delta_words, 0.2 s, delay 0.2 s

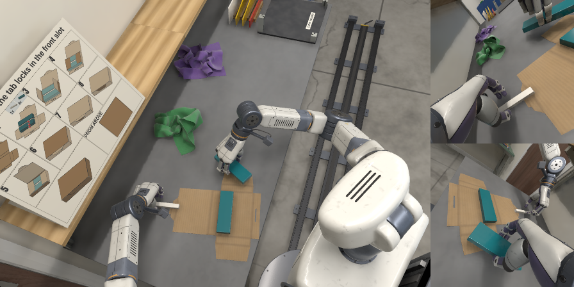R -35 1076 526, 0 100 0, -72 0 -69, 42, tips 15 19 124, 24 76 125, 6 76 125, -10 43 56, -22 42 51. L -307 1093 401, 0 100 0, -16 0 -99, 32, tips 15 -23 124, 24 -70 126, 6 -71 125, -10 -40 66, -21 -39 60. Base. Camera 1132, -8 86 50, 100 9 0

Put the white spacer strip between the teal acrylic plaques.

R up 1 close 15t502522495i499490499m500489497r500500500l500500500 L down 24 tipaway 0 close 6t500498500i500501499m500501500r500500501l500500501 B500500500
